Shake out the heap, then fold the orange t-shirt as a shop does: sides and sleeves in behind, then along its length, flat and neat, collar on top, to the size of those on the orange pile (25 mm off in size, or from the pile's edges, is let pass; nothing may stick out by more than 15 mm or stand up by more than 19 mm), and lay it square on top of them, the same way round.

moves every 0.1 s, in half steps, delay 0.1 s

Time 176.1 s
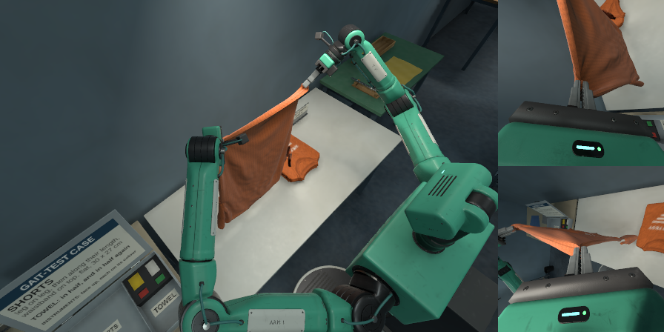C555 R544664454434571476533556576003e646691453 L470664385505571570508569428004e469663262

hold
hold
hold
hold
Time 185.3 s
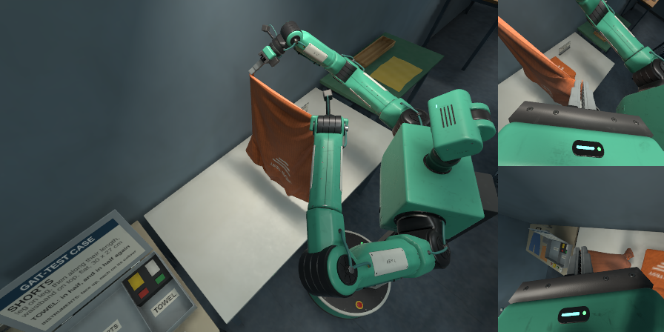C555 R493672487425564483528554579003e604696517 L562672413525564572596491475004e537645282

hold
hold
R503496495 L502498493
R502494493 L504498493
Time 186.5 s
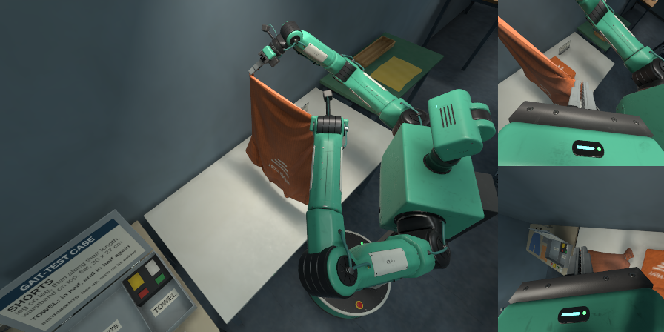C555 R493672487425564483528554579003e604695517 L562672412525564572596491475004e537646281

hold
hold
hold
hold
hold
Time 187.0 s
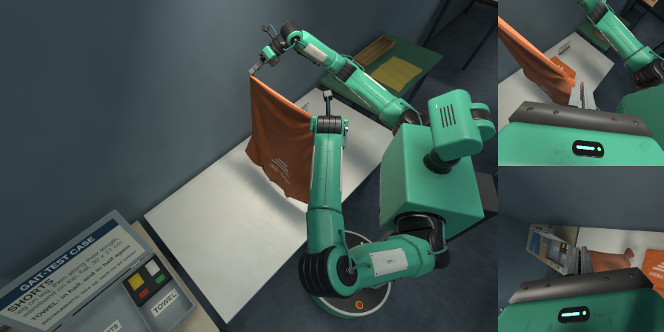C555 R493672487425564483528554579003e604695517 L562672412525564572596491475004e537646281

hold
hold
hold
hold
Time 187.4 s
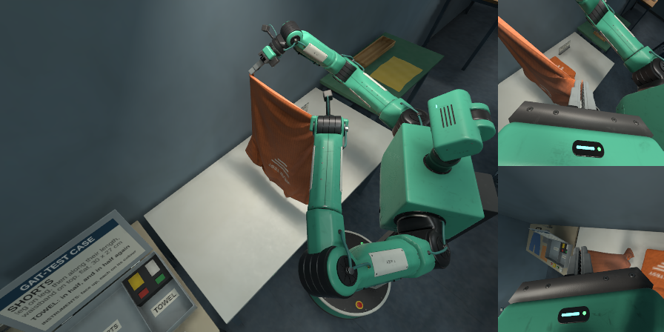C555 R493672487425564483528554579003e604695517 L562672412525564572596491475004e537646281

hold
hold
hold
hold
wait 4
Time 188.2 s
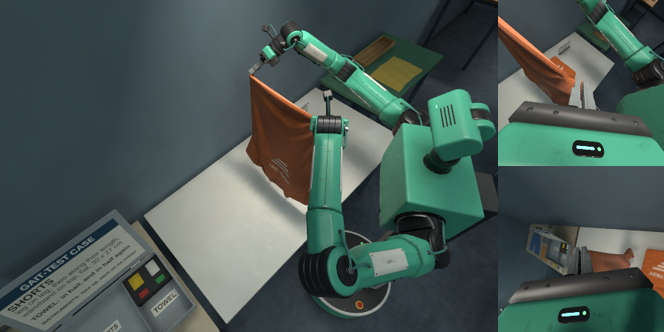C555 R493672487425564483528554579003e604695517 L562672412525564572596491475004e537646281

hold
hold
hold
hold
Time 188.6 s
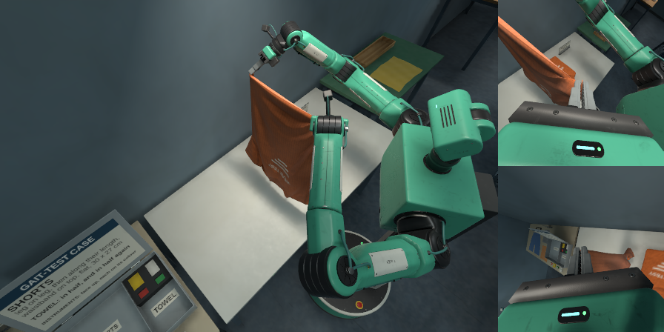C555 R493672487425564483528554579003e604695517 L562672412525564572596491475004e537646281

hold
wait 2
R506474492 L504492493497488488500
R511448489 L508488490494472477500
R518426481 L512488484489462468500
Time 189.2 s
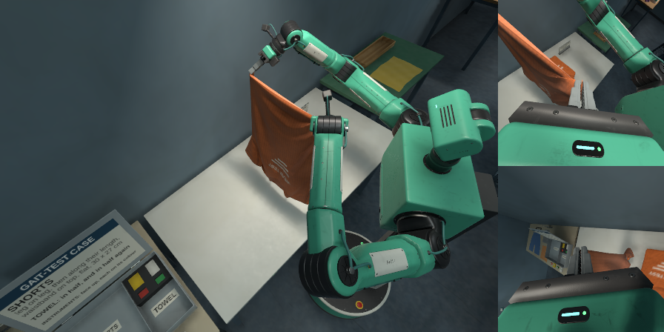C555 R493668486425564483528554579003e602693516 L562671412524564573597484482004e539643280

R521416478 L516490481488456462500
R520412476 L514492482487452460500e545452484
R520416476 L512492484487450458500e550450487
R517422479 L510494489486448456500e548452495
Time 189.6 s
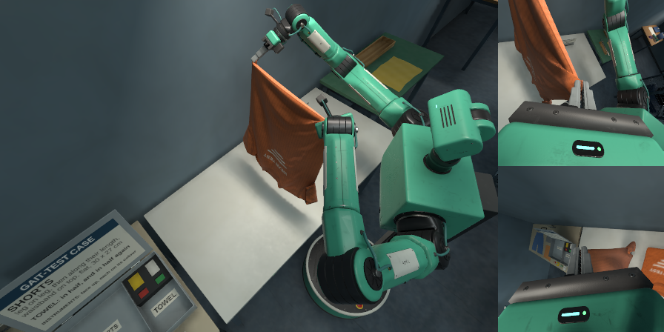C555 R497650482425564483528554579003e598682512 L565670409517565574588456518004e550632276

R514434482 L505494495487450458500e546454502
R510452489 L501494498487450458500
R503472497 L498494501487454460500
R490482511 L489492513489460468500
